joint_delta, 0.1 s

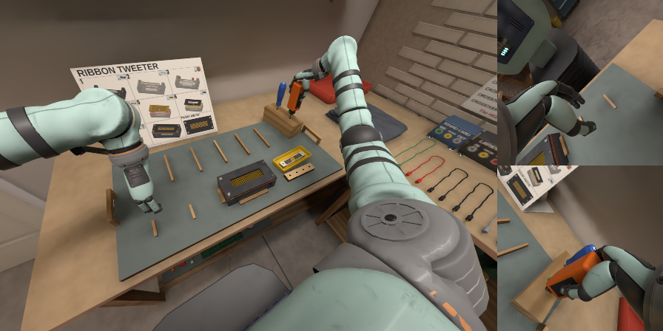R joints 51 60 13 58 88 -105 6, 579 -567 190, 2 -1 -100, 99 14 2, 36, tips 20 13 105, 18 61 105, 3 60 105. L joints 99 38 -80 95 153 -109 -69, 412 36 137, 24 0 -97, 97 0 24, 37, tips 13 -15 104, 18 -64 105, 3 -65 106. Torso joints 235. Base. Camera 135 -46 514, 52 -37 -77, -51 -86 7

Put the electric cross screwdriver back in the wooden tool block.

R499500500500500501499487t500499500i500501500m500501500 Lt500501501 B500500500
